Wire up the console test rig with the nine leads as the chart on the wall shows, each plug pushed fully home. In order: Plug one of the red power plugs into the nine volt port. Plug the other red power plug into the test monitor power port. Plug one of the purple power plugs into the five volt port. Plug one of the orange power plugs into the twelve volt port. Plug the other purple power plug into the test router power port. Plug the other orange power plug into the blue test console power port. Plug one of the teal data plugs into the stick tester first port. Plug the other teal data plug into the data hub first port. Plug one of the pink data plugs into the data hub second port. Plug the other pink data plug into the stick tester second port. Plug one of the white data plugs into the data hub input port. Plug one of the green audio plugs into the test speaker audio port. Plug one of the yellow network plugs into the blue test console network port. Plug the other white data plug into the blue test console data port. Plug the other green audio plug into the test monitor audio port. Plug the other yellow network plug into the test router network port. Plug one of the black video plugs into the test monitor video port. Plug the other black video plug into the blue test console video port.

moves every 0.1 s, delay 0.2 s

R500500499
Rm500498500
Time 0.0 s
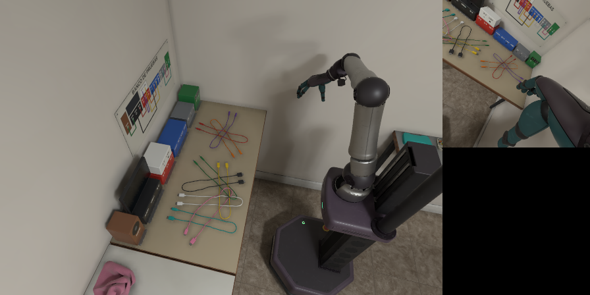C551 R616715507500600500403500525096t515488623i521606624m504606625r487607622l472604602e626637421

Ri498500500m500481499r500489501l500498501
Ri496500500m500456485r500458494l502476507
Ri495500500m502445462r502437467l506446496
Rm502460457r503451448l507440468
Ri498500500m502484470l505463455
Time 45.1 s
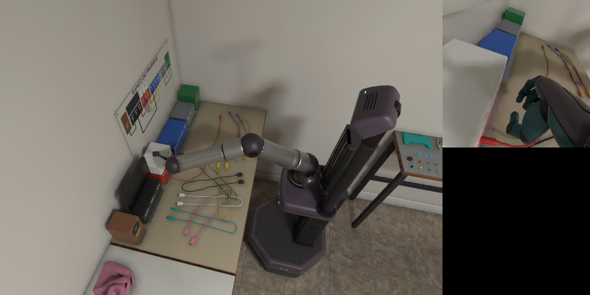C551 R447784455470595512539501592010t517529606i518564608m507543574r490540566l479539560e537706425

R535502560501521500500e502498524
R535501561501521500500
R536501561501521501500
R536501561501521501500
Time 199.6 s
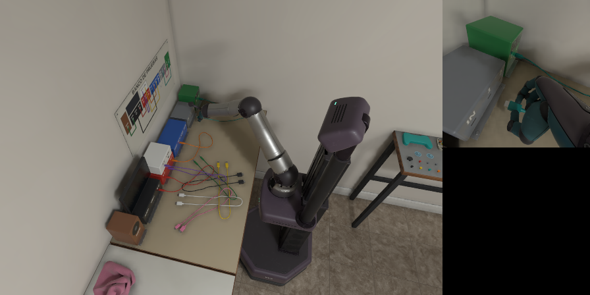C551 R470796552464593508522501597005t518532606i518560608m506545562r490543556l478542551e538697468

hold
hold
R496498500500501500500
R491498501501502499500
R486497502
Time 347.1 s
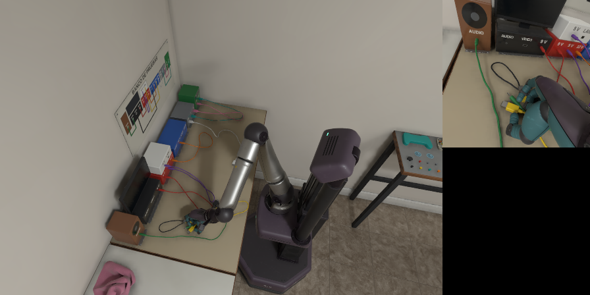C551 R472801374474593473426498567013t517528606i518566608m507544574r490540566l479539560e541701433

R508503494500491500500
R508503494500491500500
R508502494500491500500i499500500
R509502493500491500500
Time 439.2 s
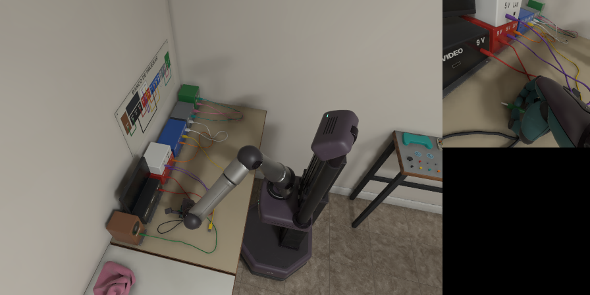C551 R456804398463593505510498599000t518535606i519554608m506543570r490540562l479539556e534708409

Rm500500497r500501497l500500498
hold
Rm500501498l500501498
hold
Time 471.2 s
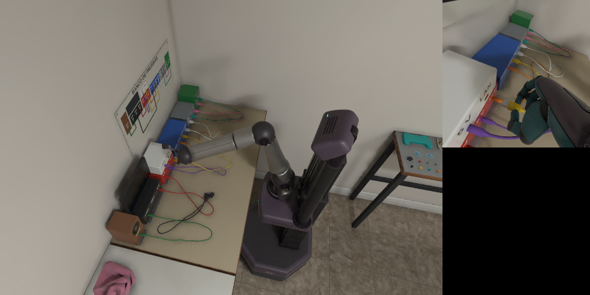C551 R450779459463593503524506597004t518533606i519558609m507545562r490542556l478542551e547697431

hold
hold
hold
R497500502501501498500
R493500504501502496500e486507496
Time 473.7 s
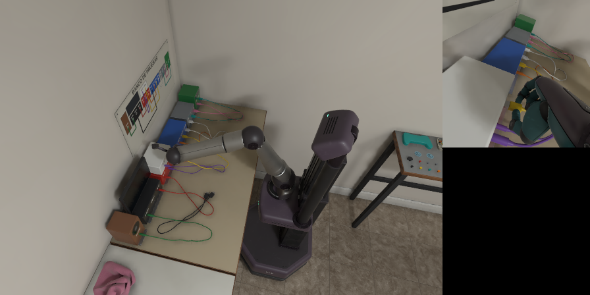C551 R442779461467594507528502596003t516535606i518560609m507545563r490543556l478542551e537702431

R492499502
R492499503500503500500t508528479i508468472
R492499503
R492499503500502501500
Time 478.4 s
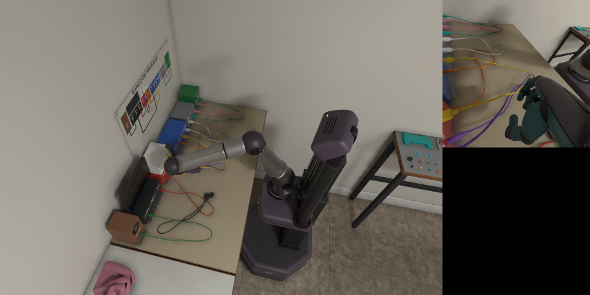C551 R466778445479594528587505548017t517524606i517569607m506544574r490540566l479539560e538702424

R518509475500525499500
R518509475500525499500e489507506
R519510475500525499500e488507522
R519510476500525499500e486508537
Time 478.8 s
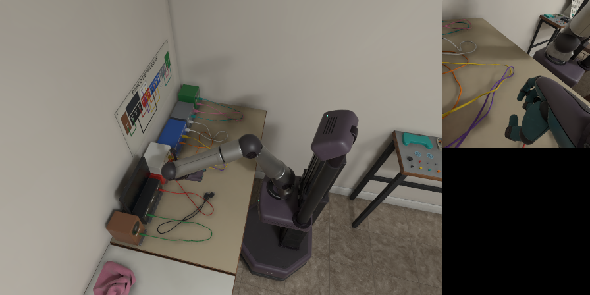C551 R472781436488593534597504522017t517524606i517569607m506544574r490540566l479539560e534705421

R519510476500525499500e484511546
R518509476500525499500e484514550
R518510476500525499500e483518552
R518510477500525499500e484522553
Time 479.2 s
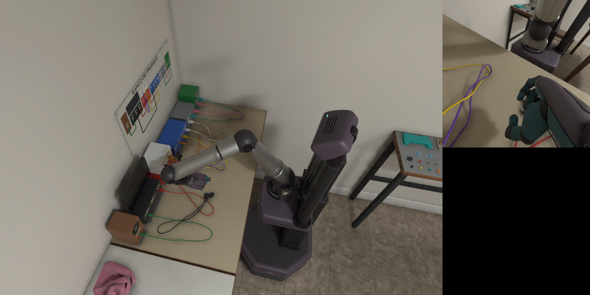C551 R478785428499593537600503495017t517524606i517569607m506544574r490540566l479539560e530707430

R519511478500525499500e485525552
R519513479499525499500e487527550
R518516481499525499500e489527546
R516520484499522499500e491524538
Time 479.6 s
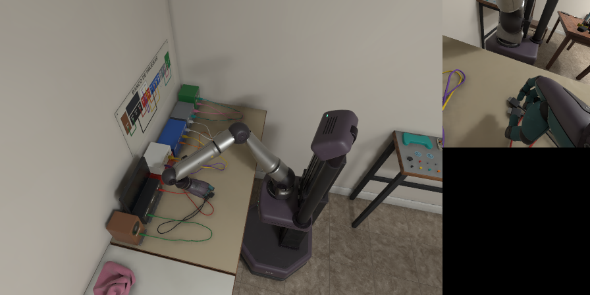C551 R484788421510593536595502468017t517524606i517569607m506544574r490540566l479539560e525713446

R513522488499518499500e493520528
R509517492499512499500e495514517
R505510496
hold
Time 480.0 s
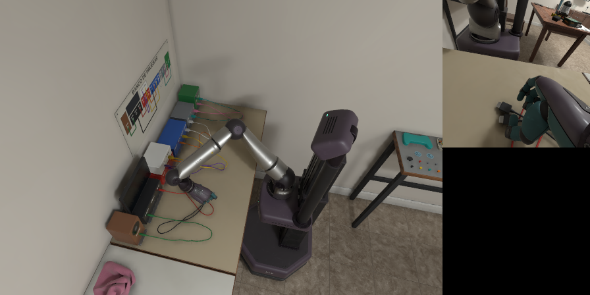C551 R490795415520593532585501447017t517524606i517569607m506544574r490540566l479539560e522721459

hold
hold
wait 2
R508507511e502507515
R515515520500500499500e505510524
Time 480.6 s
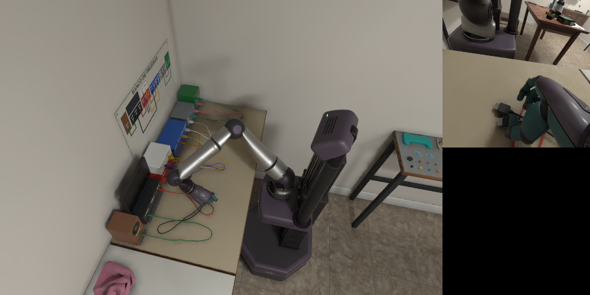C551 R490797415521593531583500444017t517524606i517569607m506544574r490540566l479539560e521723461

R517521523
R514520518499500499500
R509515510
hold
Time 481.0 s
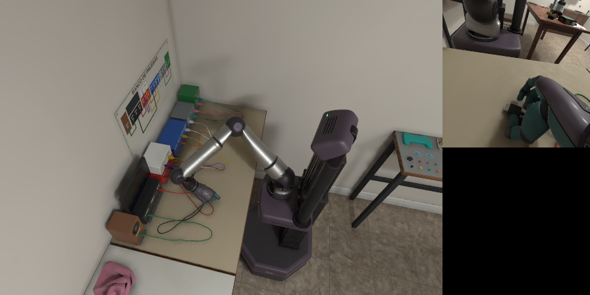C551 R494801420522593531582499443017t517524606i517569607m506544574r490540566l479539560e523725467

hold
hold
hold
hold
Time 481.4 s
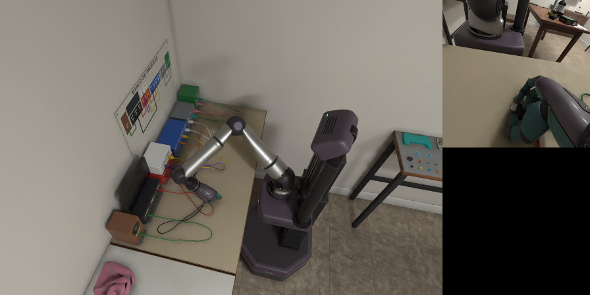C551 R495804422522593530582498443017t517524606i517569607m506544574r490540566l479539560e523726469

Rt500504501i500496501
Rt500505500
Ri500495500
Rt500503500i501495500
Rt500502500i501495500
Rt500502500i501495500
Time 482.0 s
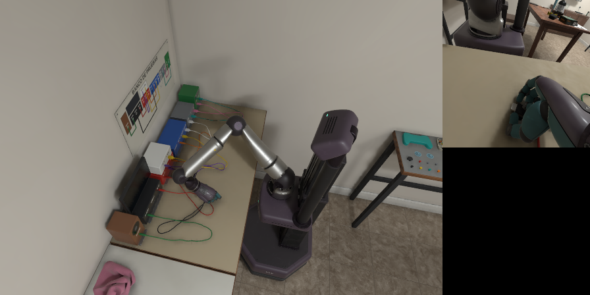C551 R495804422522593530582499443011t517528606i517565608m506543574r490540566l479539560e523726469

Rt500500499i500498498
Rt500503498i500496497m500500497r500500497l500500498
Rt500503498
Rt500502499i500498499m500500497r500500497l501500497
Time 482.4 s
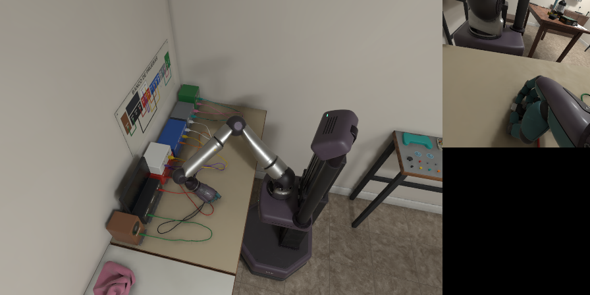C551 R495804421522593530582498443009t518529607i518562608m506543574r490540566l479539560e523726469

R501500500t500500499m500500497r500500497
R501501500m500500497l501500498
Rm500500497r500500497l500500498
R501501501t500503500i501496499m500500497l500500498
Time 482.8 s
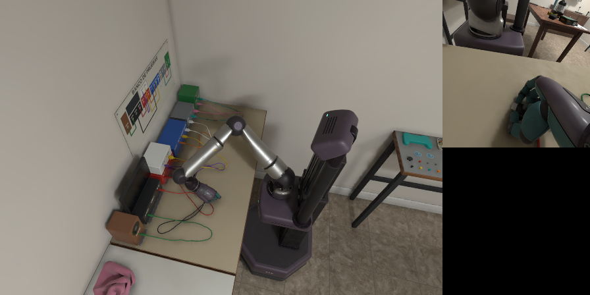C551 R495804422522593530582498443008t518530606i518562608m506544570r490540562l479539557e523726469

R501501501
Rt500503499i501495498m500501498r500501498l500501498
Rt500504499i501494498m500501498
Rt500504498i501493497m500501498r500501498
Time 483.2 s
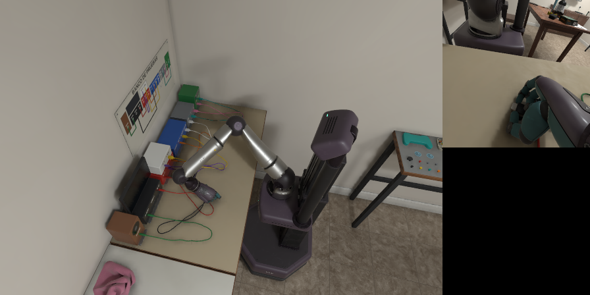C551 R495804421522593530582499443008t518530606i518562608m506544566r490540560l479539554e523726469

Rt500505498i501492497m500501498r500501498l500501499
Rt500506497l500501499
Ri502491496r500501499l500501499
Rr499501499l500501499
Ri501491496
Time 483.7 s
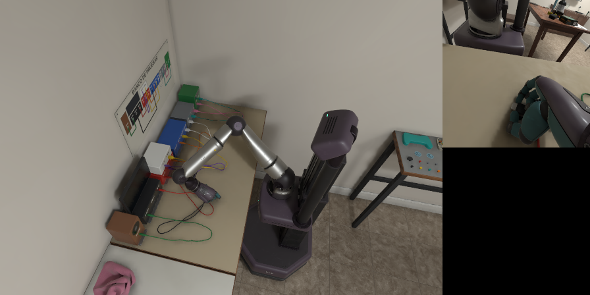C551 R495804422522593530582499443009t518530606i518562608m506545563r490541557l478541552e523726469

R503501502r500501499
R507501505
R511501509
R514501512
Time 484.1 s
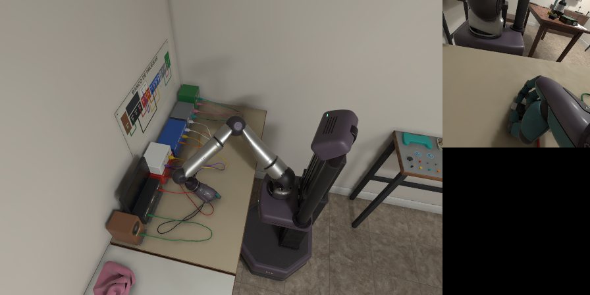C551 R495804422522593530582499443008t518530606i518562608m506545563r490542556l478542551e523726469

R514501512
R512501510
R509501508t500503499i501495498
Rt500501500i500499500
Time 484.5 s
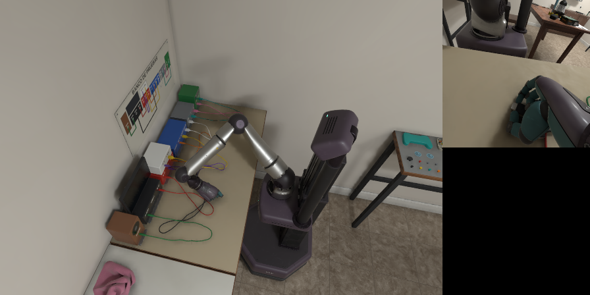C551 R498804424522593530583499444008t518530606i518562608m506545563r490543556l478542551e526724471

Rt500498500i500502500
Rt500495501i500504500
Rt499494501i499506500m500499502r500499502l500499501
Rt499494501i499506500m500499505r500499504l501498503
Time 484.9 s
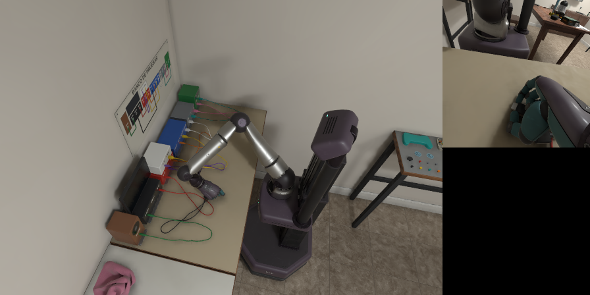C551 R500804426522593530583499444009t518530606i518563608m506545563r490543556l478542551e528723472

Rt498494501i499505500m500500506l501498506
Rm500500506r500499506l500500504
R501501501m500499506r500498507l500499505
Rt499502500i500497499r500499505
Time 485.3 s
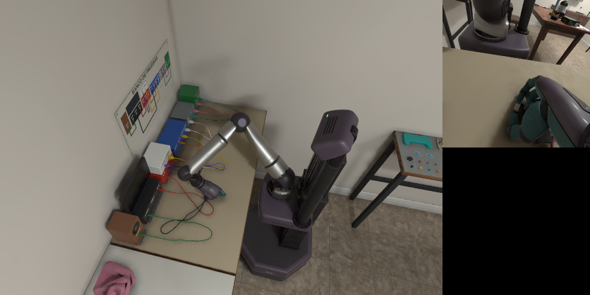C551 R501804426522593530583499444016t518525606i517569607m506544568r490542559l479540554e528723472

Rt500505499i501493498m500500499r500500499l501500500
Rt500507498i501492497m500500497l501501497
Rt500499501i500501501m500500502r500500501l500500501
Rm500500502l500500502
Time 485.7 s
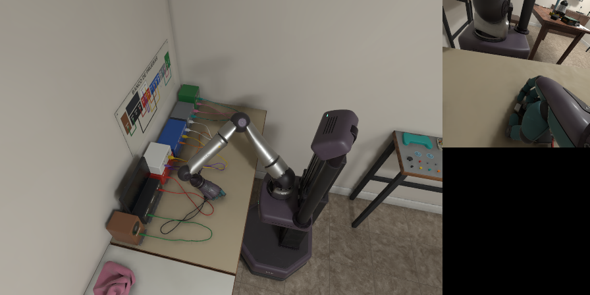C551 R501804426522593530583499444016t517525606i517569607m506543573r490540565l478539559e528723472

Rt499495502m500500503
Rt499495502m500500503l500500501
R500496501t499494502i500502500
R499484500
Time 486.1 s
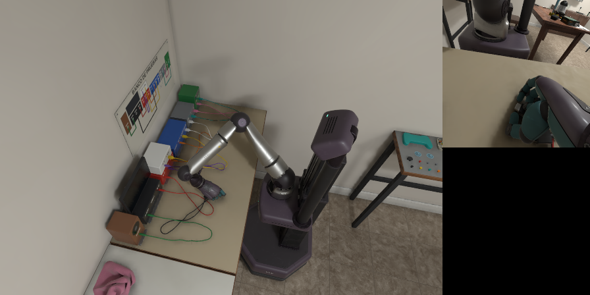C551 R501804426522593530583499444013t518527605i517568607m506543573r490540566l479540559e528723472

R496470497500502500500t499496501m500501501
R491456491501505500500t500501500m500500499e506490495
R484456484501508500500m500500499e497500497
R476473476501510500500t500502499e484511494
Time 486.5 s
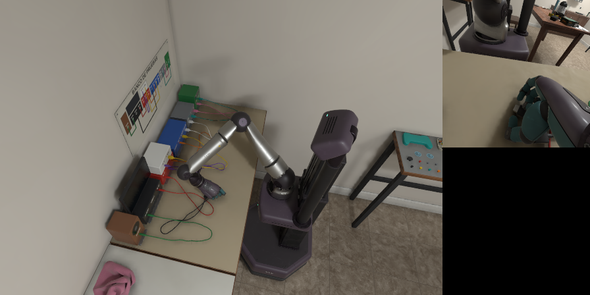C551 R500801426522593530582498443020t517522607i517569607m506543575r490540566l478539560e529722472

R472495474500510500500e475521493
R476515477501508500500e473528497
R484523484500506501500e477528502
R493518492e486520504
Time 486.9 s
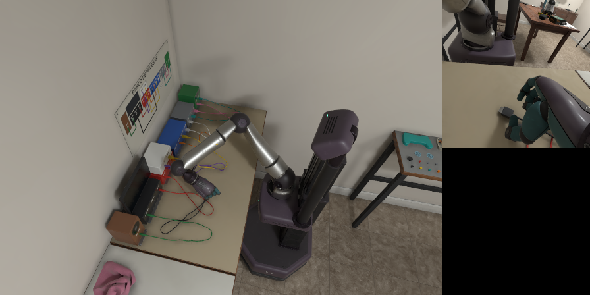C551 R494791419525593528576499436018t517524606i517569607m506543575r490540566l478539560e526723470

hold
hold
R501500500
R501500500500500500500
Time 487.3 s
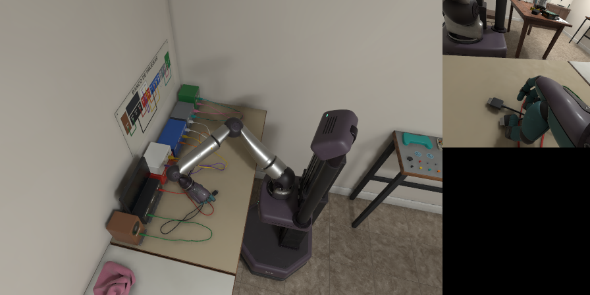C551 R489796415526593527573500432018t517524606i517569607m506543575r490540566l478539560e520730471

hold
R506497503
R511494506
R515496509
R514501509
R511504506
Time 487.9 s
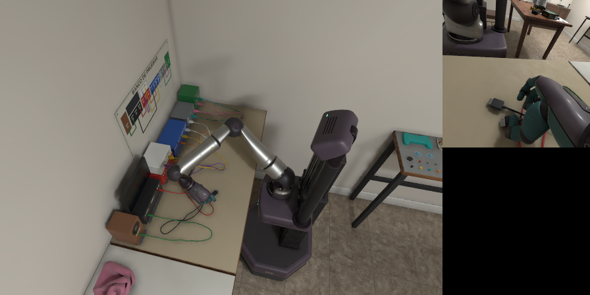C551 R490796416526593527573500432018t517524606i517569607m506543575r490540566l478539560e521729471

hold
hold
hold
hold
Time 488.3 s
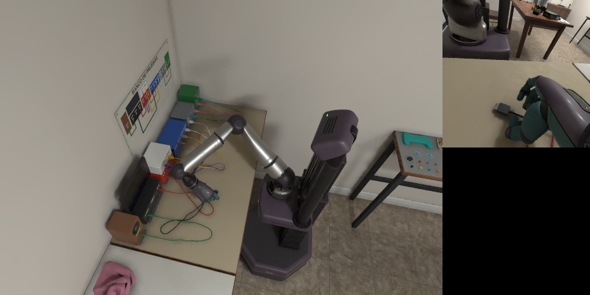C551 R494797418526593527573500432018t517524606i517569607m506543575r490540566l478539560e524728473

R506507506
R511515511499499500500
R513520513
R510520510499498500500
R506514505
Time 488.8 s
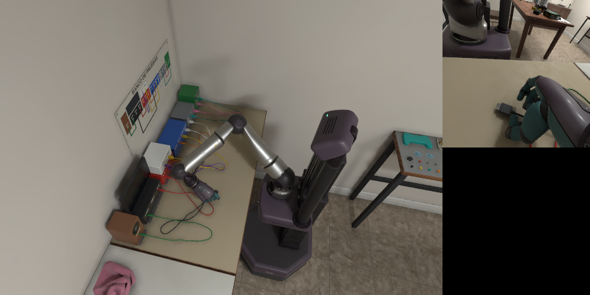C551 R495799419526593527573500432018t517524606i517569607m506543575r490540566l478539560e525728475

hold
hold
hold
hold
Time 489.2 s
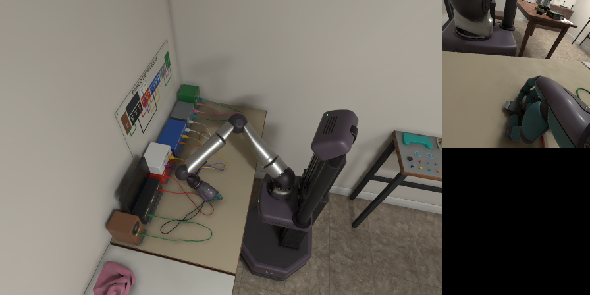C551 R498804422526593527574499433018t517524606i517569607m506543575r490540566l478539560e525730477

hold
Rt500504500i500495500
hold
Ri500495500
Rt501503500i501495500
Ri501495500
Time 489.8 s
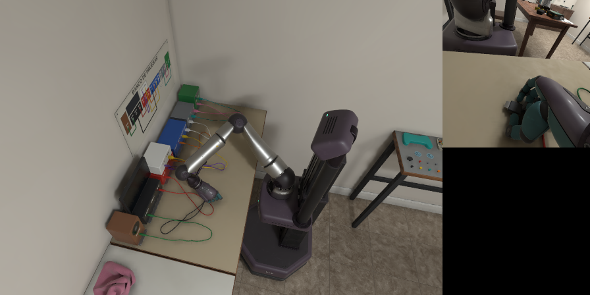C551 R498804422526593527574499433015t517526606i517567607m506543575r490540566l478539560e525730477

Rt500503500i500495500
Rt500500499i500499499
Rt500503498i501497498m500500498r500500498l501500498
R501500501t500506497i501494496m500500497r500500497
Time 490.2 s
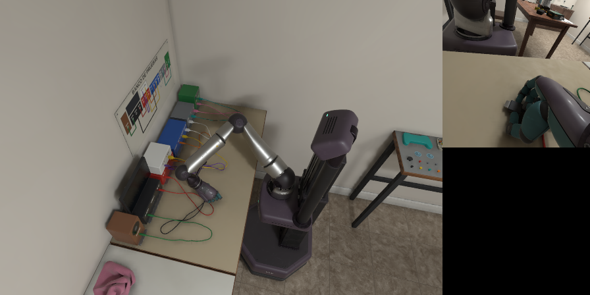C551 R498804422526593527574499433009t518529607i518562608m506543574r490540566l478539560e525730477

R501501501m500500497l501500497
Rt500507497i501491496m500500497r500500497
R501501500m500500497r500500497l500500498
R501501500m500500497l500500498
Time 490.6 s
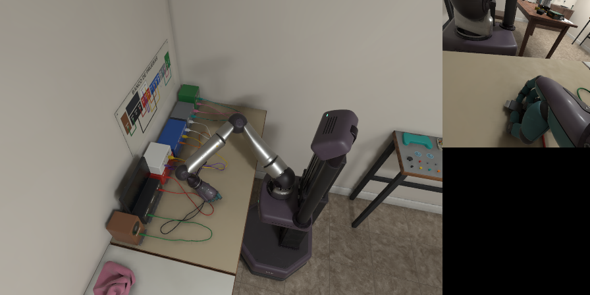C551 R498804422526593527574499433008t518530606i518562607m506543572r490540563l479539557e525730477

Rm500500497r500500497l500500498
hold
Rm500500497r500501497l500501498
hold
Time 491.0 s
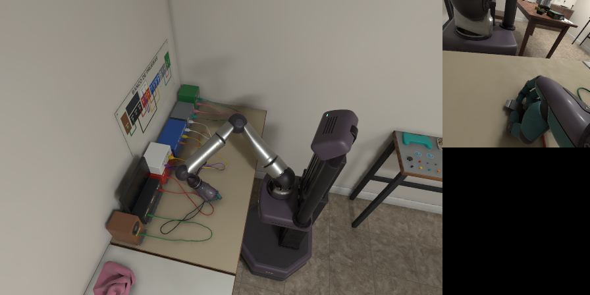C551 R498804422526593527574499433008t518530606i518562608m506544567r491540560l479540554e525730477

Rm500500497l500501498
Rm500501498r499501499
hold
hold
Rm500501499r500501499l500501499
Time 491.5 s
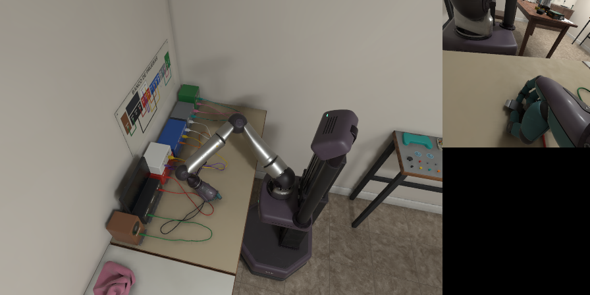C551 R497804422526593527574499433008t518531606i518562608m506544564r490541557l478541552e525730477

hold
hold
hold
hold
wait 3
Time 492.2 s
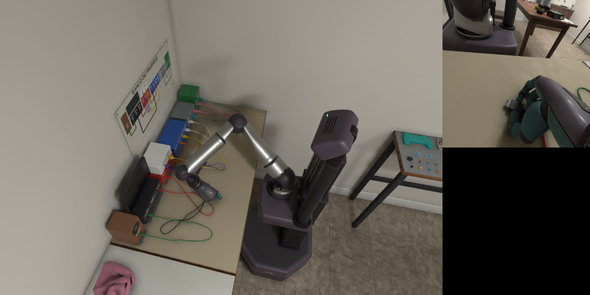C551 R498804422525593527574499433008t518531606i518562608m506545562r490542556l478542551e525730477

R500490500
R498482499500499499500
R494474497500494500500
R490473495500487500500
R485476493500480500500
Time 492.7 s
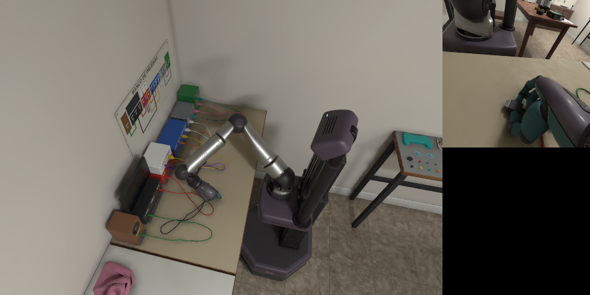C551 R497802422526593527574499433008t518531606i518562608m506545562r490542556l478542551e526729476

R482480492500476500500
R480484492500474500500
R479488491500474500500e478503467
R478491490501474500500e486487453
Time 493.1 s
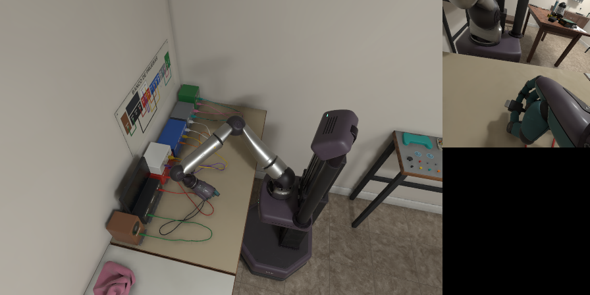C551 R493794420521593531585499447008t518531606i518562608m506545562r490542556l478542551e522728471

R477494490501474500500e494473438
R476495490501473500500e501466428
R475495490500473501500e505470428
R475495490500474501500e505478434
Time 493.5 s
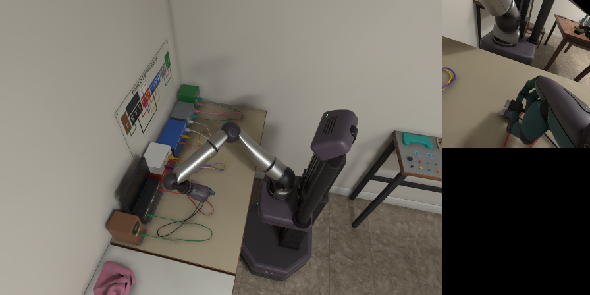C551 R485792417511593536597498474008t518531606i518562608m506545562r490542556l478542551e517726457

R475496490500474501500e504487443
R475497491500474501500e502495454
R476498491500473501500e499501465
R476499491500473501500e497504474
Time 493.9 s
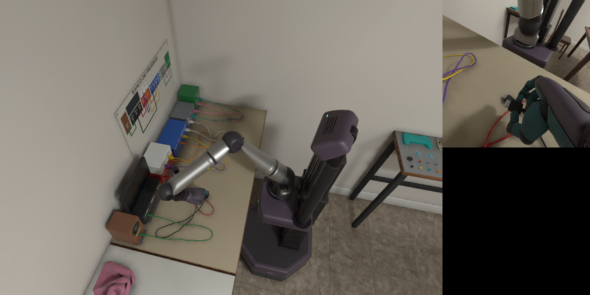C551 R476790413500593538600498503008t518531606i518562608m506545562r490542556l478542551e518718436

R476499491500473500500
R475499491500474500500
R475500490500474500500
R475500490500474501500
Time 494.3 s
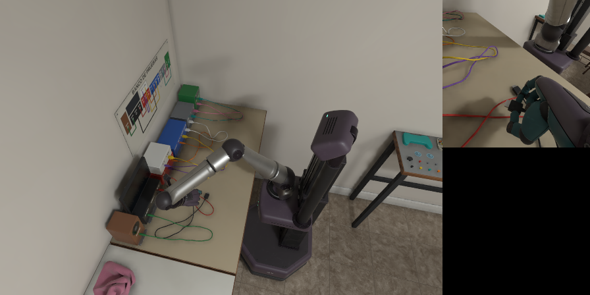C551 R468790410489593536595499532008t518531606i518562608m506545562r490542556l478542551e518718426

R476500491500473501500
R476500491500473501500
R475501491500474501500
R475502491500474501500
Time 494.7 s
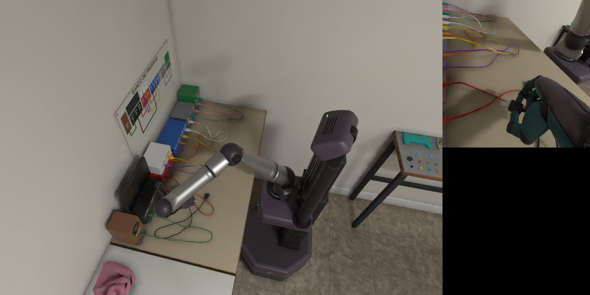C551 R459790407479593531581499558008t518531606i518562608m506545562r490542556l478542551e516720422

R475503492500474501500
R476505493500474500500
R476507495500474500500
R476509497500473500500
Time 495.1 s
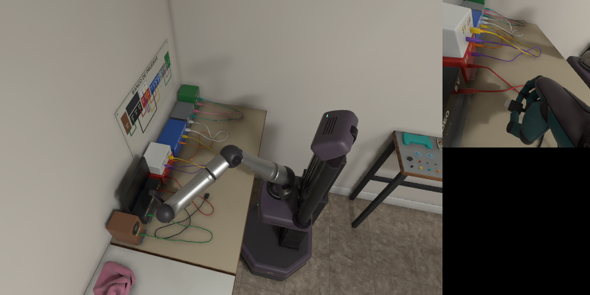C551 R450791403471593523561499579008t518531606i518562608m506545562r490542556l478542551e516721421

R475509500500474501500
R474507503500479501500
R474505505500485501500
R480503505
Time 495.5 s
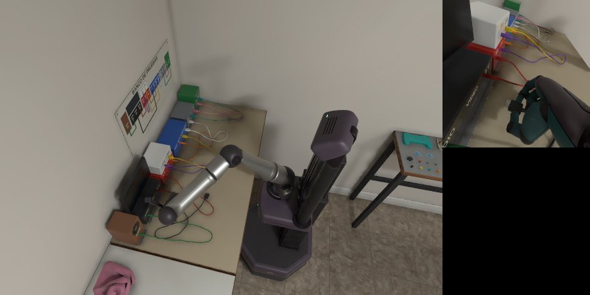C551 R442794402466593514536499593008t518531606i518562608m506545562r490542556l478542551e516721421

hold
hold
hold
hold
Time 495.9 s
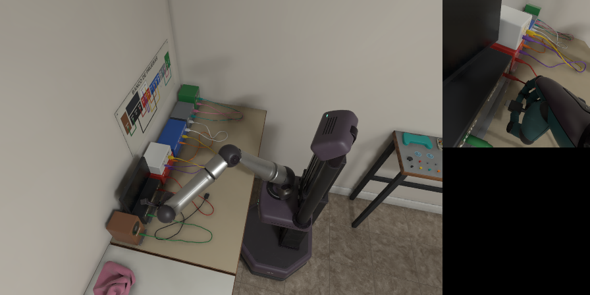C551 R434796403464593510523499597008t518531606i518562608m506545562r490542556l478542551e515722422

R496499502500499502500
R491499503501498503500
R486499505502497504500
R485499505502497504500
R488499504
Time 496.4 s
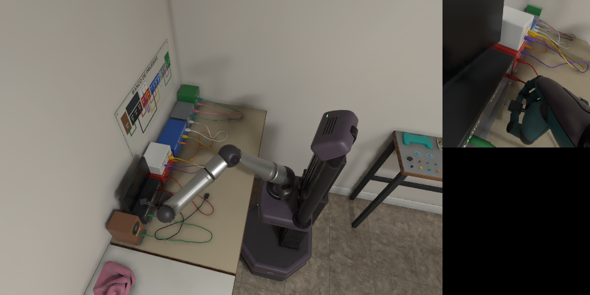C551 R433796403462592509522499597008t518531606i518562608m506545562r490542556l478542551e515723422

R492499503
R495499503500500501500
R497499502
R498499502
